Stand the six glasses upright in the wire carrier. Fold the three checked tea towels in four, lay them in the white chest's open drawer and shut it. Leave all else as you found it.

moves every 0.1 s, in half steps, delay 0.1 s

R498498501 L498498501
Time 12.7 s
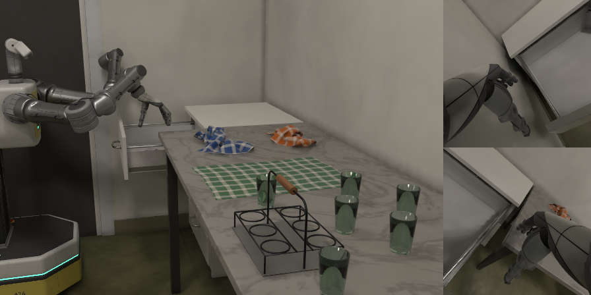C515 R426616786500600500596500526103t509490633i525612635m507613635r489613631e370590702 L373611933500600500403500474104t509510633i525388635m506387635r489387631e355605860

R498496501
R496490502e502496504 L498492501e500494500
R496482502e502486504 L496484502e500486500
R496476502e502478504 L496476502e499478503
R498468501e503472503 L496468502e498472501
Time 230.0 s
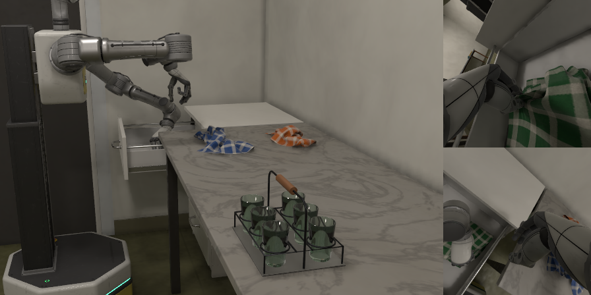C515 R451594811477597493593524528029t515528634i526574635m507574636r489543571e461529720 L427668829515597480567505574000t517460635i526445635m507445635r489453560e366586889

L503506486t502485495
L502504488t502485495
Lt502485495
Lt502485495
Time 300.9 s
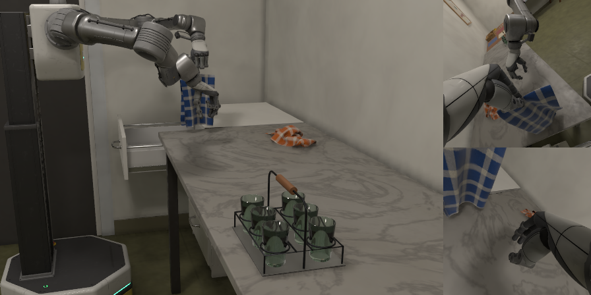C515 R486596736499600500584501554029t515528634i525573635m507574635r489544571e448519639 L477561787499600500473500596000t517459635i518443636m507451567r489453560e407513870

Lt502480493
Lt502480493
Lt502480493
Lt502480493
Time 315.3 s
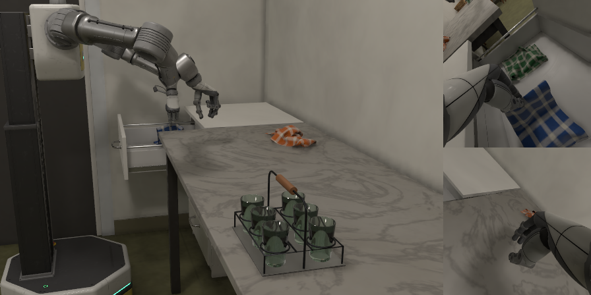C515 R486596736499600499584501554029t515528634i525573635m507574635r489544571e448519639 L434641897495598519476480595000t517459635i518443636m507451567r489453560e363540892

Lt502480493
Lt502480493
Lt502480493
Lt502480493
Lt502480493
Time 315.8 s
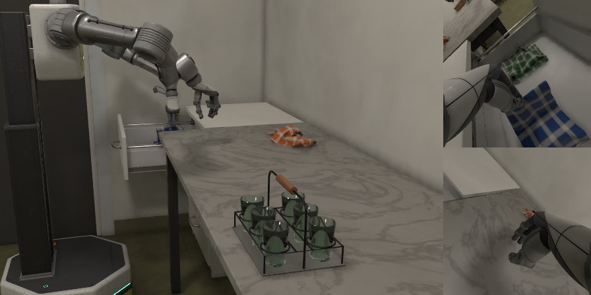C515 R486596736499600499584501554029t515528634i525573635m507574635r489544571e448519639 L434642896495598519476480595000t517459635i518443636m507451567r489453560e364539892

Lt502480493
L500500496502500499500t502480493
L502506488t502480493
L503514477503500501500t502480493
L506522469t502480493
L508524464503500501500t502480493
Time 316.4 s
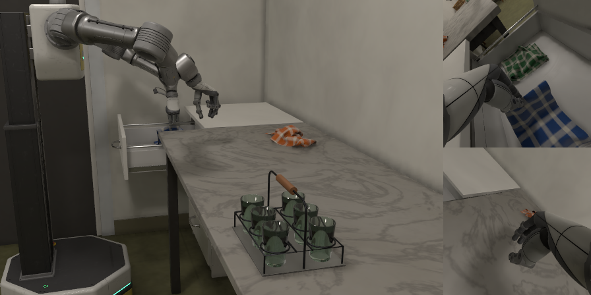C515 R486596736499600499584501554029t515528634i525573635m507574635r489544571e448519639 L434643895495598520476479595000t517459635i518443636m507451567r489453560e364540891

L506526465504498500500t502480493
L506526465504500500500t502480493
L505526465504500500500t502480493
L506526465t502480493
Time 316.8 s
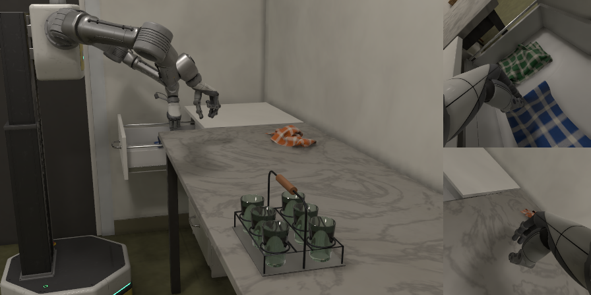C515 R486596736499600499584501554029t515528634i525573635m507574635r489544571e448519639 L436650887494597523476476594000t517459635i518443636m507451567r489453560e367544889

L506530465503500501500t502480493
L506530469504500500500t502480493
L505530467504500500500t502480493
L505528467t502480493
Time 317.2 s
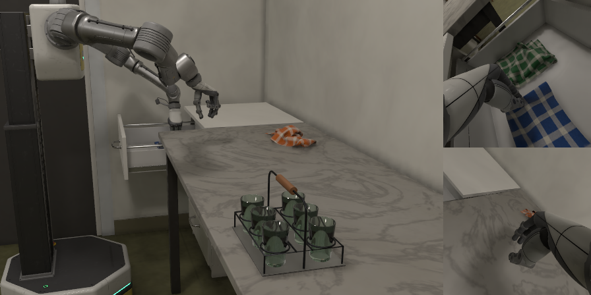C515 R486596736499600499584501554029t515528634i525573635m507574635r489544571e448519639 L438656881493597525476474594000t517459635i518443636m507451567r489453560e370548886

L505530467504500500500t502480493
L505530472t502480493
L505528472t502480493
L503524477502500499500t502480493
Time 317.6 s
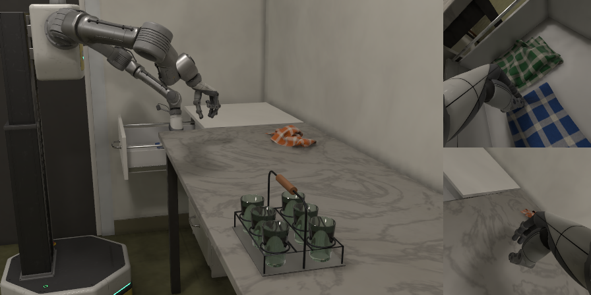C515 R486596736499600499584501554029t515528634i525573635m507574635r489544571e448519639 L440663874493596528476471593000t517459635i518443636m507451567r489453560e372553882

L503518481t502480493e519510483
L501512487502500499500t502480493e517506488
Lt502480493e510504493
Lt502480493
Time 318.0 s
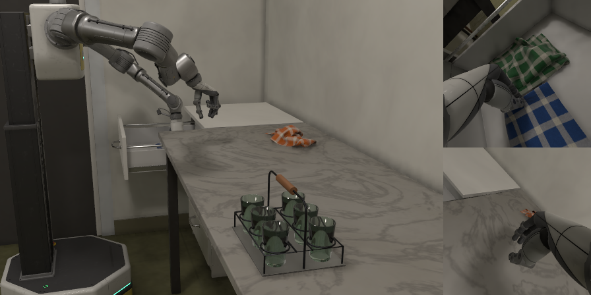C515 R486596736499600499584501554029t515528634i525573635m507574635r489544571e448519639 L441668870493596529476470593000t517459635i518443636m507451567r489453560e375555880

L500496500t502480493
Lt502480493
L499500498t502480493
L499506494t502480493
L499510492t502480493
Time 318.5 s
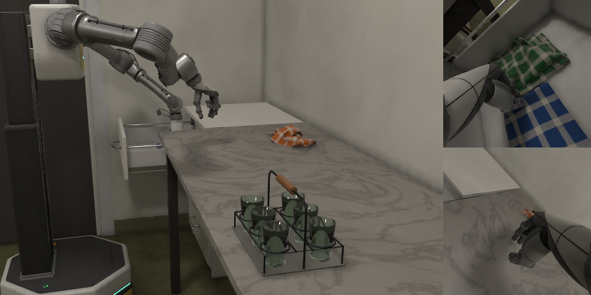C515 R486596736499600499584501554029t515528634i525573635m507574635r489544571e448519639 L441668870493595529476470592000t517459635i518443636m507451567r489453560e375555879

L499506494t502480493
Lt502480493
Lt502480493
Lt502480493
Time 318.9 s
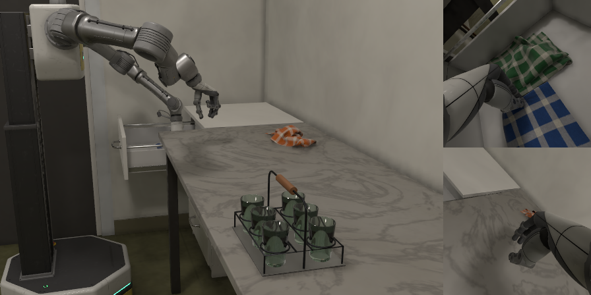C515 R486596736499600499584501554029t515528634i525573635m507574635r489544571e448519639 L441670869493595529476470592000t517459635i518443636m507451567r489453560e376557878

L497498499t502482494i503516494m500500501
Lt501493497i501505498m500501504r500502503
Lt499507499i499489500m500501506r500503507
Lt498514499i498482500m500502509r500502507
Lt498516499i498482499m500501508r500501506
Lt499510500i499490499r500500505
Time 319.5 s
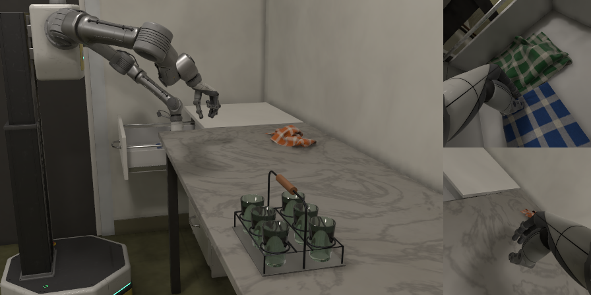C515 R486596736499600499584501554029t515528634i525573635m507574635r489544571e448519639 L441670869493595529476470592004t516464634i517435636m507453574r489456566e376557878

hold
Lm499499502r500500502
L498490496t500499500
L498470494501502502500
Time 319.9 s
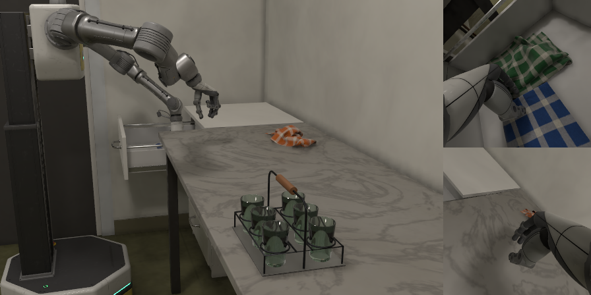C515 R486596736499600499584501554029t515528634i525573635m507574635r489544571e448519639 L441670869493595529476470592019t514474634i517425635m507453579r489456571e376557878

L495446493
L492424497
L490412498
L488408503498500501500
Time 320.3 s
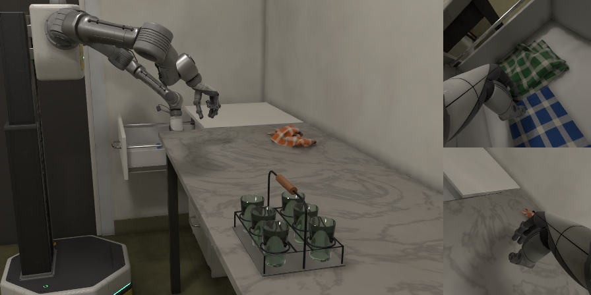C515 R486596736499600500584501554029t515528634i525573635m507574635r489544571e448519639 L440660868493595529477470592019t515473634i517425635m506453580r489456571e373550884

L485410506
L484412509e482438530
L485410511e479440527
L485410511e477444523
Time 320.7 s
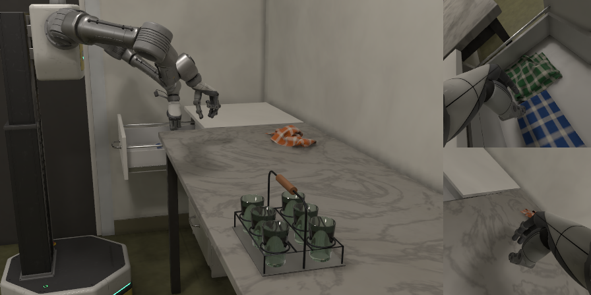C515 R486596736499600499584501554029t515528634i525573635m507574635r489544571e448519639 L438643869493595529477470593019t515473634i517425635m506453580r489456571e367537891

L486414508498492501500e478446520
L492416506497480499500
L495420504497470499500
L494426502496466500500
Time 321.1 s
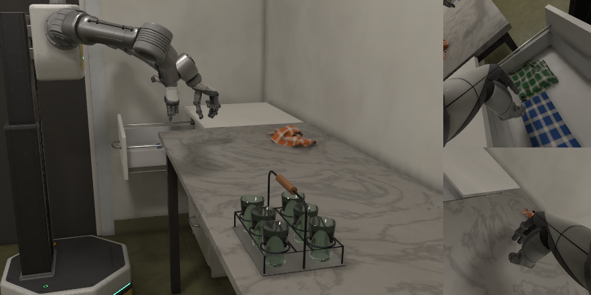C515 R486596736499600499584501554029t515528634i525573635m507574635r489544571e448519639 L435625871492596528473471592019t515473634i517425635m506453580r489456571e360525897

L496430500496466500500
L497434499496468500500
L497444499497474499500
L497454499497480499500
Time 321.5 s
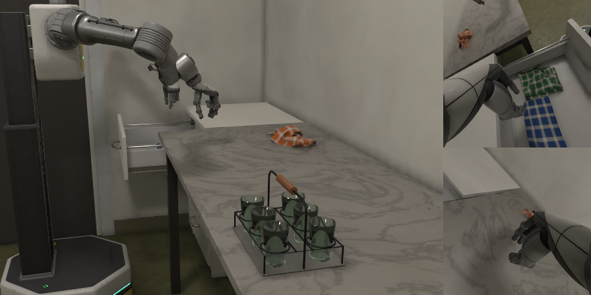C515 R486596736499600499584501554029t515528634i525573635m507574635r489544571e448519639 L434608871486596522449473582019t515473634i517425635m506453580r489456571e354516899

L497468499497486499500
L497484499
L497496499500498500500
hold
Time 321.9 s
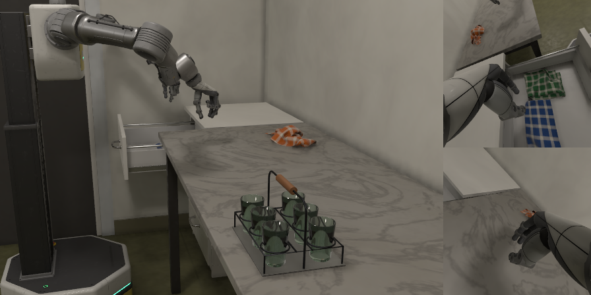C515 R486596736499600499584501554029t515528634i525573635m507574635r489544571e448519639 L434601871484597519441475576019t515473634i517425635m506453580r489456571e350512900

hold
L499498498
hold
L498498496
L498498496
hold
L499498498
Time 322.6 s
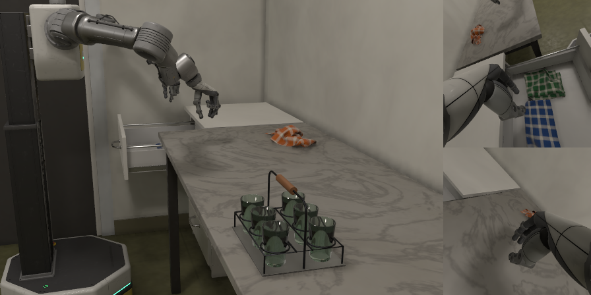C515 R486596736499600499584501554029t515528634i525573635m507574635r489544571e448519639 L434601871484597519440475576019t515473634i517425635m506453580r489456571e350512900

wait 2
B502496500
B507487500
B514476499
B519466499
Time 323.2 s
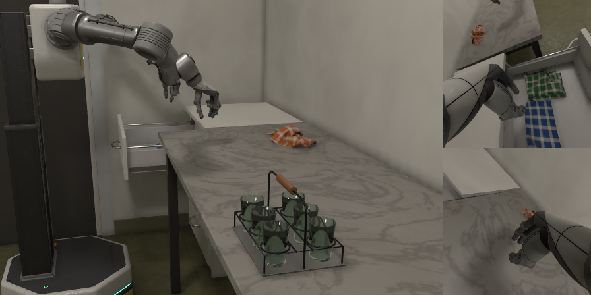C515 R487596736500600499584501554029t515528634i525573635m507574635r489544571e449519637 L435601871484597519440475576019t515473634i517425635m506453580r489456571e352512898

B524458499
B528451499
B531446498
B532443498
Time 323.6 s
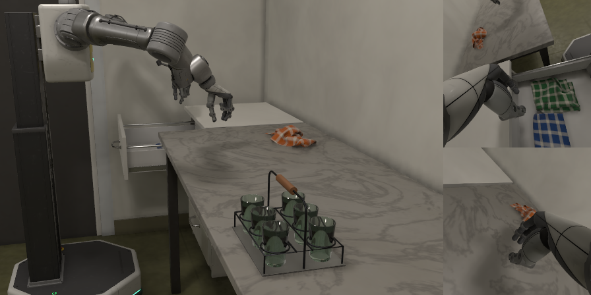C515 R502596720499600499585501553029t515528634i525573635m507574635r489544571e463519623 L451601855484597519441475577019t515473634i517425635m506453580r489456571e367512884

B532443498
B531444498
B529448499
B526454499
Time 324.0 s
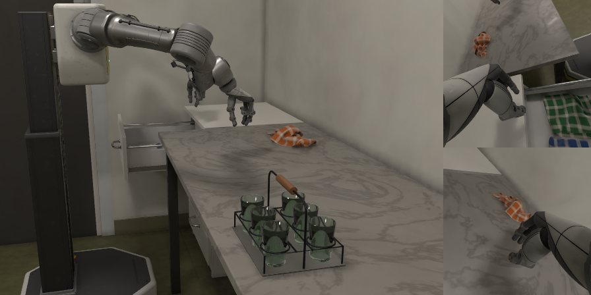C515 R521596699499600500585501553029t515528634i525573635m507574635r489544571e481519602 L471601835484597520441475577019t515473634i517425635m506453580r489456571e387512864

B521462499
B516472499
B510482499
hold
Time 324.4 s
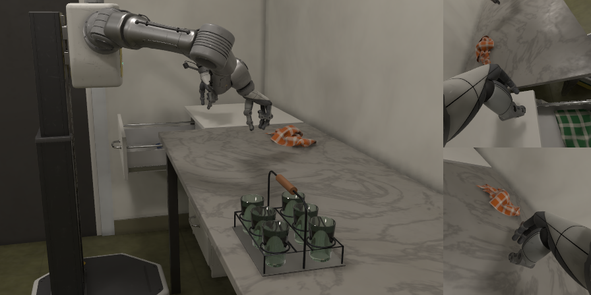C515 R535597685499600500585501553029t515528634i525573635m507574635r489544571e494519588 L484601820484597520441474577019t515473634i517425635m506453580r489456571e400512850

hold
hold
Rt500499501i500502501m500499500 B500499500
Rt498491502i499512502m499492496
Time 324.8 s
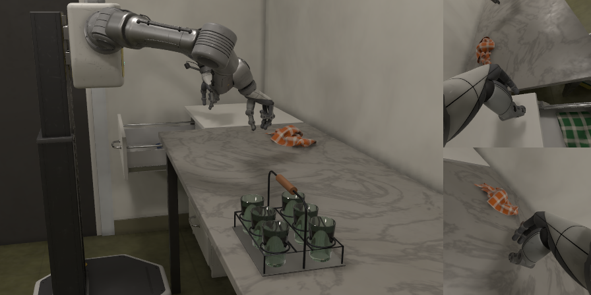C515 R535596684500600500585501553029t515528634i525573635m507574635r489544571e496519587 L485601819485597520441475577019t515473634i517425635m506453580r489456571e402512849

Rt496478502i496525502m498477476
Rt495469499i493532499m499475458
Rt496471497i493524497m498486457
Ri494515496m501496470
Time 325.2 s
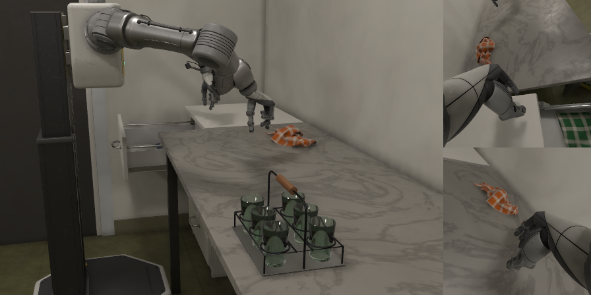C515 R536596683499600500585501552050t511508636i523597638m505551611r489544571e496519586 L486601818484597520441475577019t515473634i517425635m506453580r489456571e402512848

hold
Ri499503499m501499494
Ri499501500
hold
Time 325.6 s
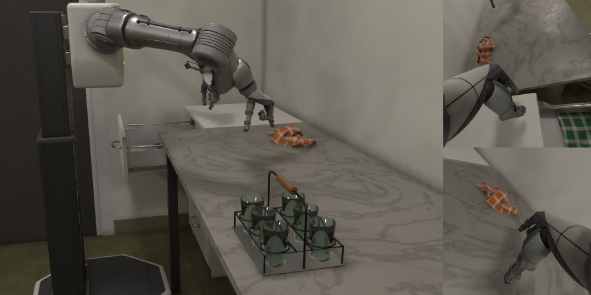C515 R536596683499600499585501552074t509490633i517612634m506547581r489544571e496519586 L486601819485597520441475577019t515473634i517425635m506453580r489456571e402512848

hold
hold
R507500517t501506501i500497501 L519498488499494498500
R516502537t502509501i500493501 L543500475498486494500
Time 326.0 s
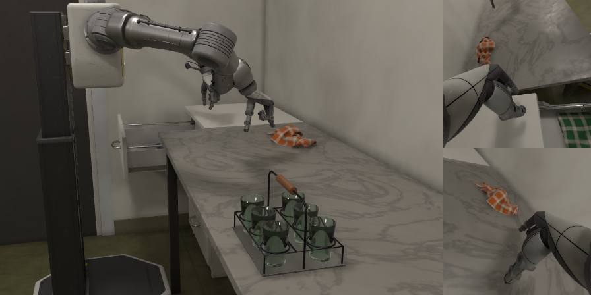C515 R536596683499600499585501552074t509490633i516612634m507547580r489544571e496519586 L486601819484597520441475577019t515473634i517425635m506453580r489456571e402512848

R524506555500502500500t502511501i500490501 L565502463494478492500
R529506566t502511500i500490500 L577502458493474490500
R528506570502502499500t502510500i500491500 L582500453493472490500
R530504570501504497500t502510500i500490500e530518574 L581500451493470490500
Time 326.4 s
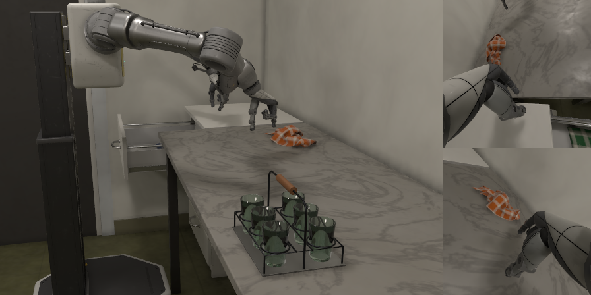C515 R541598694499600499586501552056t511502634i516601636m507547580r489544571e501522597 L498602812486598514430480569019t515473634i517425635m506453580r489456571e410517847

R530506570t502510500i500489500e528514575 L580500452494470487500
R528506570t502510500i500489500e525516578 L581502451494472487500
R528506570502502499500t502509500i500489500e521518578 L581502451493472488500
R530504570t502509500i500489500e517512575 L580502454493472490500
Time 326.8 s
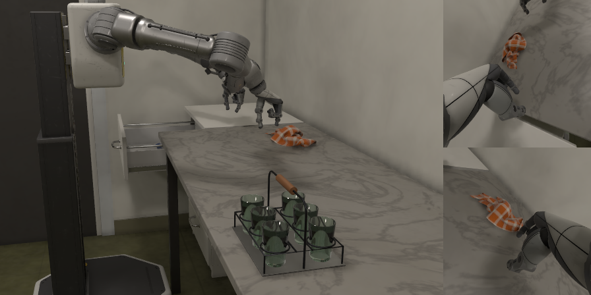C515 R547599710499600499586501550037t513514634i517588636m507547580r489544571e507525612 L517603802491599507416489553019t515473634i517425635m506453580r489456571e421526842

R528504564501502497500t501508500i499490500 L575502457495474489500
R523504558501502497500t501507500i500495500 L568500460495476489500
R517502545t499498500i500497500 L553498466496480491500
R514500533t500504499i501491498m500500499r500500499 L537500475497486493500
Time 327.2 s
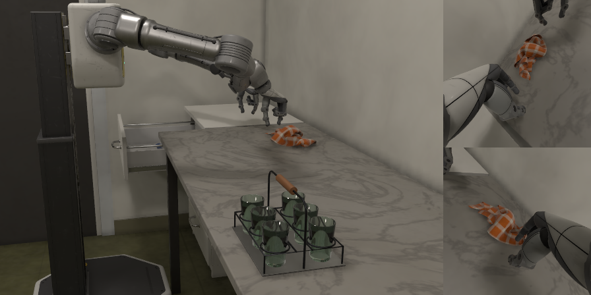C515 R554601724499600500587501549021t514524634i516577636m507547580r489544571e510528627 L533604793497600501407496536019t515473634i517425635m506453580r489456571e431535835

R507498517t500501500i500498500m500500501r500500501 L520500485500492496500
Ri500498500m500500501r500500501
Rt500506499i500495499m500500499r500500499
R497498497500502500500t500499500i500501500m500501500r500500499
